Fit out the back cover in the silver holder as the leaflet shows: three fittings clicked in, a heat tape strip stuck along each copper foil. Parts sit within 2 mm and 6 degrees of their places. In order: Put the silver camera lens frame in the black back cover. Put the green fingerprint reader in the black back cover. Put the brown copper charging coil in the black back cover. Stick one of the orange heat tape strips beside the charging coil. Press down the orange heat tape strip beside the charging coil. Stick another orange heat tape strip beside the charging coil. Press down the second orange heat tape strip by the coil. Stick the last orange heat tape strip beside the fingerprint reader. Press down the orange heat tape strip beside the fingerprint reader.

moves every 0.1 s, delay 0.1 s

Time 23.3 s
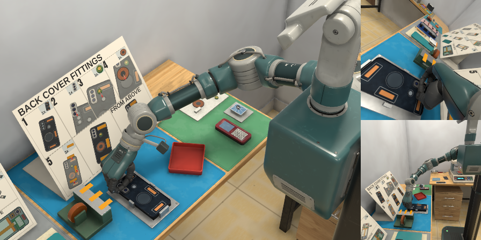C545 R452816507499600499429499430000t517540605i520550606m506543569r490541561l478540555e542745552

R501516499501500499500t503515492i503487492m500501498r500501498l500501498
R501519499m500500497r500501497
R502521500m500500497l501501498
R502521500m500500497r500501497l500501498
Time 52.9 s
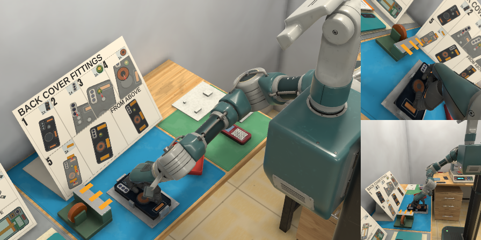C545 R469815499500600500416500554018t517524606i517570608m507544574r490540566l479539559e547759547

Ri500495500
Rt500502500i500497500
Rt499496500i500498500
Rt500501498i501492497m500500498r500500498l500500499
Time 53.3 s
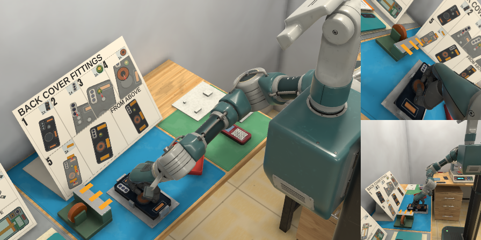C545 R469815499500600500416500554008t517530606i518562608m507544574r490540566l479539559e547759547

Rt500502500i500499500m499500501r499500500l500500501
Rt501504499i501497499m499500500l500500499
Rt501509497i501495497m500500498r500500498l500500498
Rt500501501i499502501m500500501r500500501l500500501
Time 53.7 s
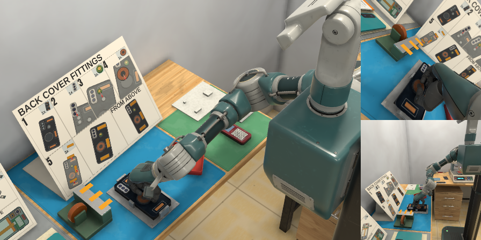C545 R469815499500600500416500554002t518533605i519557606m506544573r490540565l479539558e547759547

Ri499504502l500500501
R501500499m500500502r500500502
R501502498
R501506498t500499500
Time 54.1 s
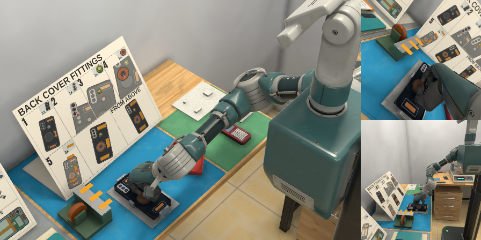C545 R469815499500600500416500554005t517533607i518561608m506544574r490540566l478539560e547760547

R500508499
R500509499
R501512499
R501515499i499501502
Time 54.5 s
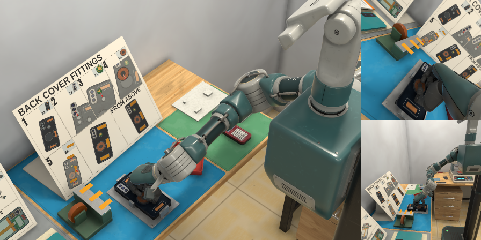C545 R469816499499600500416499554005t517533605i518561606m506544574r490540566l478539559e547760546

R501518499
R501520499i500502503e501504498
R501522499t501499502i499502503
Rt501500502i500501502
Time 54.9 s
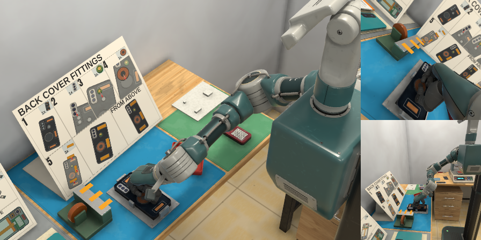C545 R468817499498600500416498554004t517533604i518561605m506544574r490540566l478539560e547760546

Rt501503501i500498501m500500498r500500498l501500498
R501521500t502507499i501494499m500500497r500500497
R502516500t502508498i501492499m500500497l501500497
R503507499t502507499m500500497r500500497
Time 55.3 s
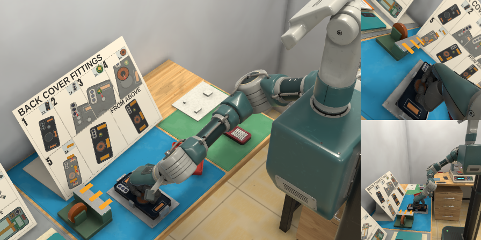C545 R468817499498600500416498555000t517538601i519558602m506544572r490540564l479539557e547760546

R504499498t501504501i500496502m500500497r500500497l501500498
R504490498t501500502m500500497r500500497l500500498
R503482498t499491505i498508506m500499504r500500502l500500502
R501477499i498507504m500499504r500499503e496489505
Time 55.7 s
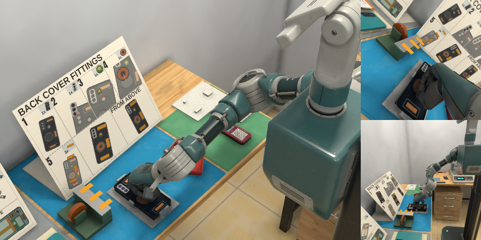C545 R469813499500600500416500554000t518540604i519556605m506543569r490540561l479539555e546759547

R500482499m500499504r500500503e496490505
R500491499m500501502r500500502l500500502
Rt500499500
hold
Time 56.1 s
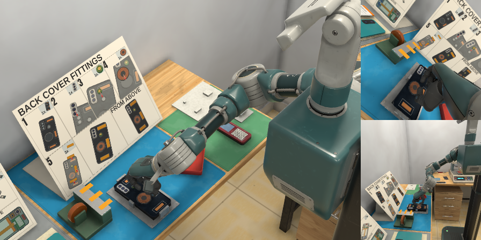C545 R469809499500600500416500554005t517533607i518562608m507543574r490540565l479539559e545757548

R500498499r500501501l500500501
R500493499
R501489499
R501489499
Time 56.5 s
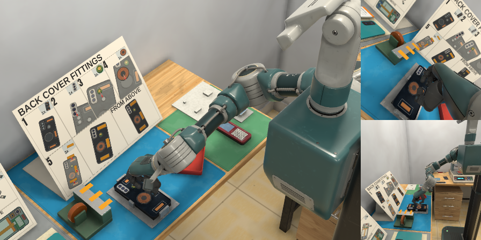C545 R469807499500600500416500554005t517532606i518562608m507544574r490540566l479539560e545756548

R500491499
R500494499
hold
hold
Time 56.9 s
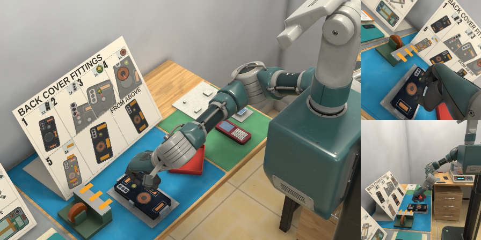C545 R469803499500600500416500554005t517532606i518562608m507544574r490540566l479539560e545755549

hold
Rt500498502i499502503
Rt501490511i498513512
Rt500477518i496529517
Rt499464515i497534512
Rt500466506i500527503
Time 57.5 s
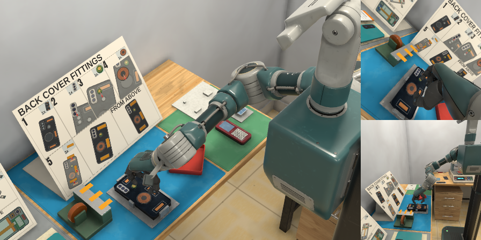C545 R469803499500600500416500554042t517510624i514590626m507544574r490540566l479539560e545755549

Rt498479499
Rt498491497i501507498
Rt498497499
hold
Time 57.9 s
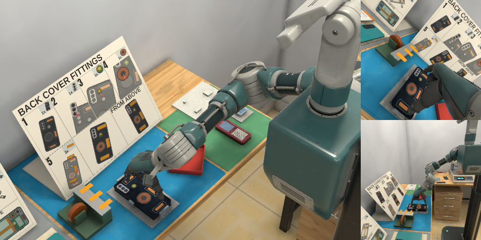C545 R469803499500600500416500554070t516489623i515604624m507544574r490540566l479539560e545755549

Ri500501500
hold
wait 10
R500499499i500498501
R497496499501497502500t500505501i500488502
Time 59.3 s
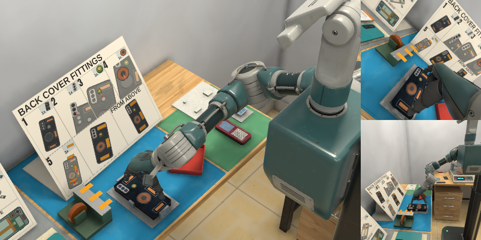C545 R469803499500600500416500554072t515488623i515605624m507544574r490540566l479539560e545755549

R494493500502494504500t500511501i500483501
R492494501502491507500t500511501i500486501
R491497501501488509500t500513500i500490500
R490500501501485510500t500512500i500489500
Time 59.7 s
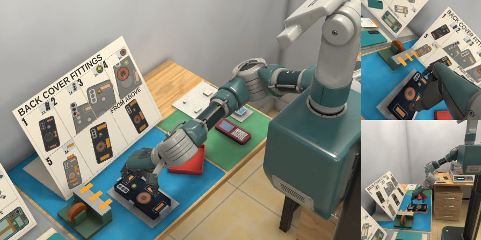C545 R465801500491600502410491543050t515501624i515588626m507544574r490540566l479539560e547753552

R488500502501484511500t500512500i500489500e512495514
R487500502501484511500t500512500i500489500e512495513
R487500502501485511500t500511500i500488500e512497511
R487500503501485512500t500510500i500488500e512498510
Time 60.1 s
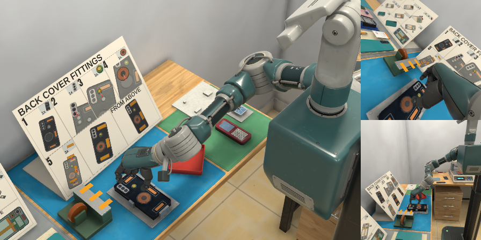C545 R459801501475597500405476520028t515515624i515573626m507544574r490540566l479539560e551752557

R487501503501484512500t500509500i500494500
R486501503501484511500t500510500i500496500
R486500503500485511500t500502500i501494499
R486500502498485511500t501510497i502486496m500500498r500500498l500500498
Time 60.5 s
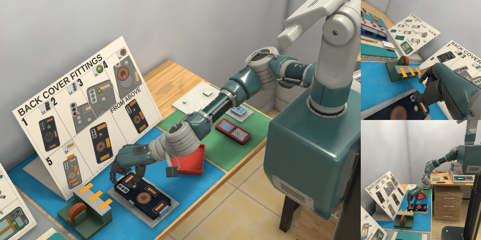C545 R452801503460591494409460498014t515526625i515565626m507544574r490540566l479539560e556752560

R486501503496484511500t500503500i499500500m499500500r499500500l501500500
R485500504494484511500t500508499i500496499m500500499r500500499l500500499
R485500504494485510500t499497501i499508502m500500501r500500501l500500501
R485501503494485510500t499498501
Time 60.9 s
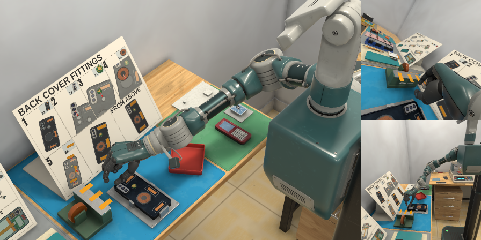C545 R445801504450583477418446481006t515531624i516560624m506544573r490540565l479539559e558754560

R485500503494484510500
R486501503495484510500t500499500
R485500503495484510500
R487500502495485510500
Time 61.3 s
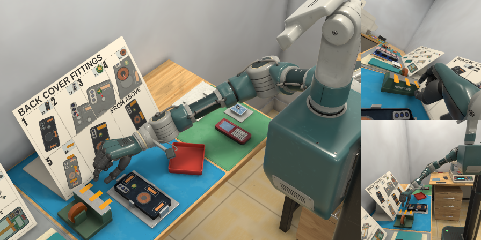C545 R438802506446573458433433468011t515528624i515565625m506544574r490540566l478539560e554757555

R489501502495486509500
R491504502496490507500
R493505501497493504500
R496504500498496502500
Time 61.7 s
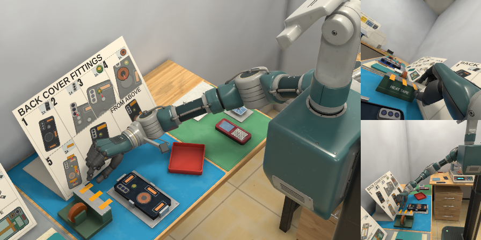C545 R434803507447565445446425462012t515528624i515565625m506544574r490540566l478539560e546759546

hold
hold
R501499499
hold
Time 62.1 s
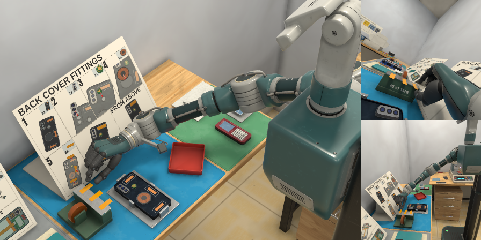C545 R434803507447564444447424462012t515528624i515565625m506544574r490540566l478539560e544760545

hold
R499502497
R497504495
R496504493500501500500
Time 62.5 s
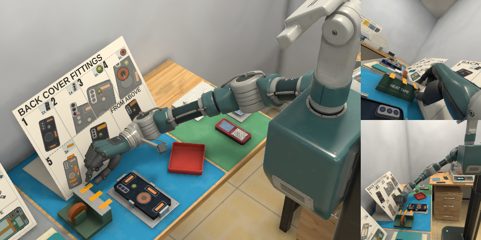C545 R434804506447564444447424462012t515528624i515565625m506544574r490540566l478539560e544760545

R497503493
R499503496
R500501498
hold
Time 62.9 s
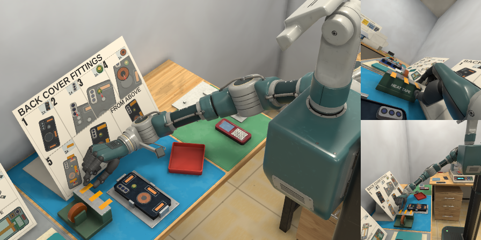C545 R432806505447564445447424463012t515528624i515565625m506544574r490540566l478539560e543761542

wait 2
Rt500502500i500497500
Rt500505500i500495500
Ri500495500
Rt500504500i500494500
Rt500504500i501495500
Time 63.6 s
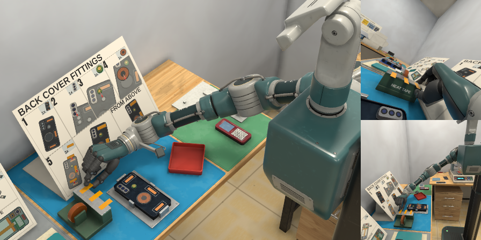C545 R432805505447564445447424463005t515532624i515560626m506544574r490540566l478539560e543761542

Ri501494500
Rt500504500i501494500
Rt500504500i501494499
Rt500504500i500496499
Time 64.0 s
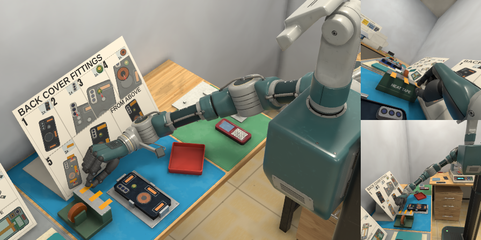C545 R432805505447564445447424463000t515536624i516555626m506544574r490540566l478539560e543761542

Rt500504500i500499500
Rt500501499i500497499
Rt500502499i501494498m500500498r500500498l501500498
Rm500500497r500500497
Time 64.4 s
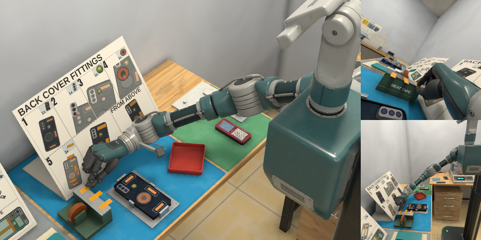C545 R432805504447564445447424463000t515539624i516553626m506544574r490540566l478539560e543761542

Rt500504499i501494498m500500497l501500497
Rm500500497r500500497
Rm500500497l500500498
Rr500501498l500501498
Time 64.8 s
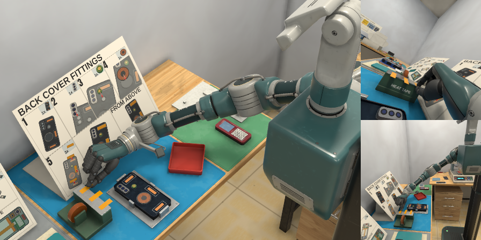C545 R432805504447564445447424463000t515539624i517552625m506544571r490540563l479539557e543761542

hold
hold
R501494499
R501488499
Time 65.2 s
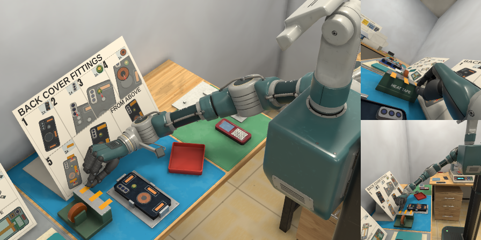C545 R432805504447564445447424463000t515539624i517552626m506544568r490541561l479540555e543760543

R501484500
R501483499
R505480499501501499500
R510479499503503497500
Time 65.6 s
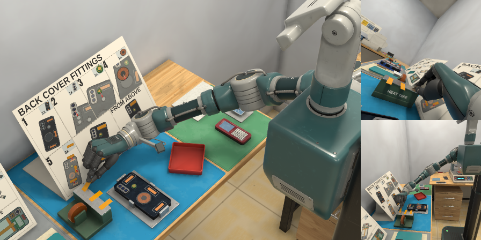C545 R433799505447564445447424463000t515539624i517551625m506544568r490541561l479540555e546757548

R516485499504508495500
R521493498505513494500
R526498498505515493500
R527499498505516493500
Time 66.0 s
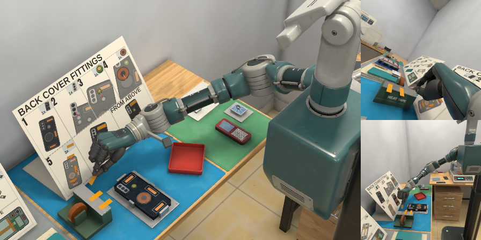C545 R440793505445572457436431467000t515539624i517551625m506544568r490541561l479540555e557754559

R526499498505516492500
R525499498505516492500
R521499498503517493500
R516500498501518495500e511510498
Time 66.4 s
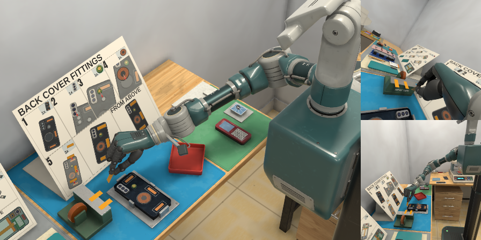C545 R450793506445579474424439478000t515539624i517551625m506544568r490541561l479540555e565753564

R513500499501519495500
R512500499501519495500
R512500498500518495500
R511499498500518496500
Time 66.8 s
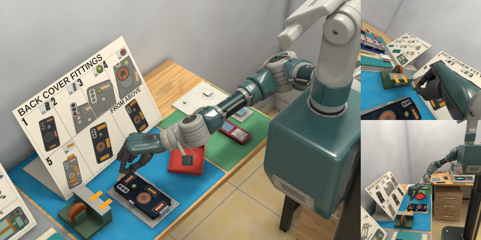C545 R457794506447584491416447502000t515539624i517551625m506544568r490541561l479540555e569760561

R511500498501518496500
R511500498501519495500e493514486
R512500498500519495500e490512486
R511500498500518495500
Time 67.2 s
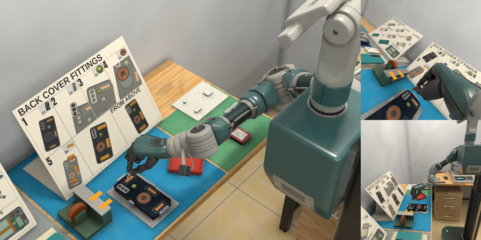C545 R463793507452587505416452526000t515539624i517551625m506544568r490541561l479540555e566766555

R509501499501518495500
R508502499501519495500
R509506499500519496500
R509511499499518496500e491512478
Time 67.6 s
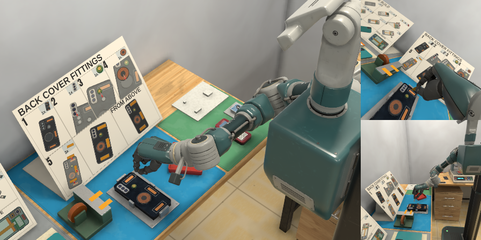C545 R467794507459590516422457546000t515539624i517551625m506544568r490541561l479540555e563771548

R508516499499518496500e491511478
R506518499499518497500e491512477
R504517498497514495500
R502514499494509492500
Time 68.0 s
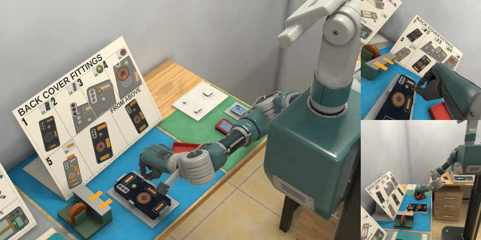C545 R471801507471593524437463568000t515539624i517551625m506544568r490541561l479540555e559777537

R501512499491504489500
R500511499489501487500
R500507499488500487500
R500505499488500487500
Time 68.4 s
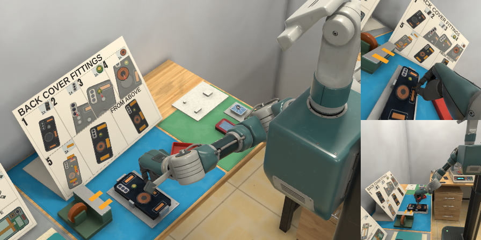C545 R472807507488599511436484576000t515539624i517551625m506544568r490541561l479540555e557778534

R500504499488500486500e492496498
R500504499488500486500e491495498
R500503498489500489500e493496498
R501503498491500491500
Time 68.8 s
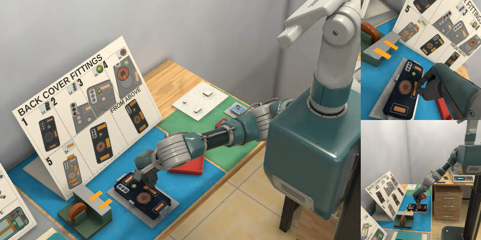C545 R473809506508599492436511576000t515539624i517551625m506544568r490541561l479540555e554777533

R501503498494500493500
R501504498496500495500
hold
hold
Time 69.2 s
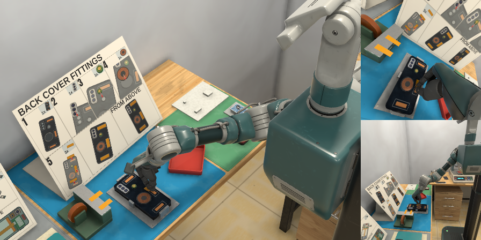C545 R473810505518597484438524575000t515539624i517551625m506544568r490541561l479540555e553777532

R500500499500500500500
hold
hold
hold
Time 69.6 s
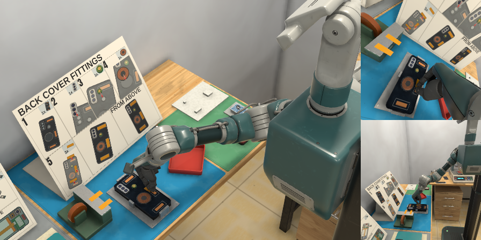C545 R473811505518597484438524574000t515539624i517551625m506544568r490541561l479540555e553777532

R502500499
R504500500500501500500
hold
hold
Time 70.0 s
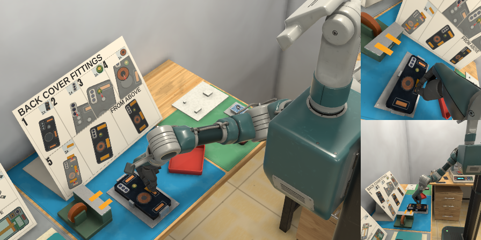C545 R474811505518597483438524575000t515539624i517551625m506544568r490541561l479540555e553777532

R500502499
R500504499
R500505499
R499505500
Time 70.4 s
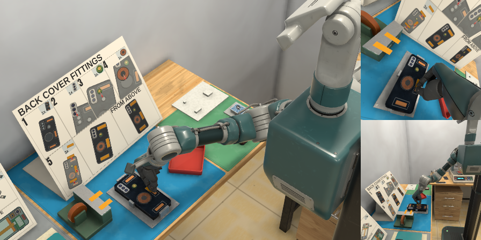C545 R474812505518597483438524575000t515539624i517550625m506544568r490541561l479540555e554777532

R499505500t501504499i500497499
hold
hold
hold
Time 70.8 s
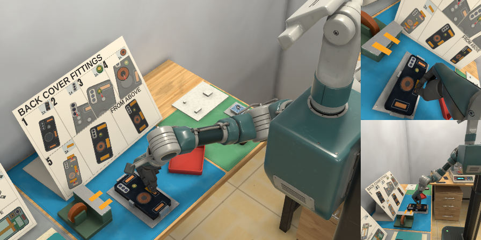C545 R474812506517597483438524575000t515537624i517549625m506544568r490541561l479540555e553777532

hold
R501502498
R501499498i500499500
R501497498
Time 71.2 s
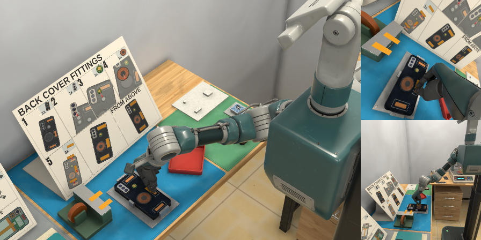C545 R474812506518597483438524575000t515538624i517549625m506544568r490541561l479540555e553777532

R501495499
hold
hold
hold
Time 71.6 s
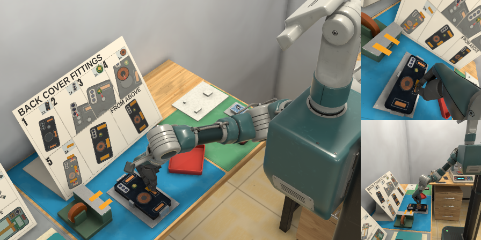C545 R474811505518597483438524575000t515539624i517551625m506544568r490541561l479540555e553777532

hold
hold
R501500498500501500500
R502500498500502500500
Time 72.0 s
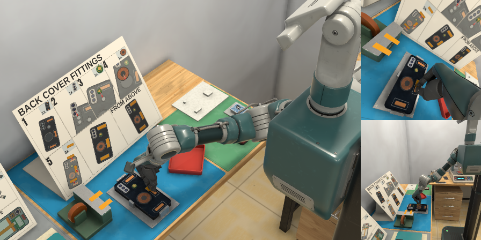C545 R474811505518597483439524575000t515539624i517551625m506544568r490541561l479540555e553777532

hold
hold
R500501499
R500503499
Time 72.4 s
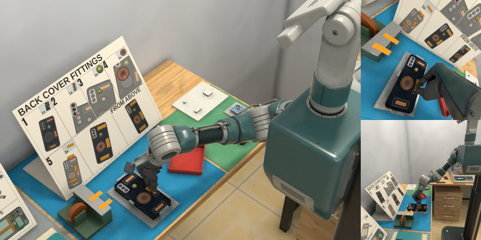C545 R474811505517597483440524576000t515539624i517551625m506544568r490541561l479540555e553777531

R499505500
R499506501
hold
R500504499
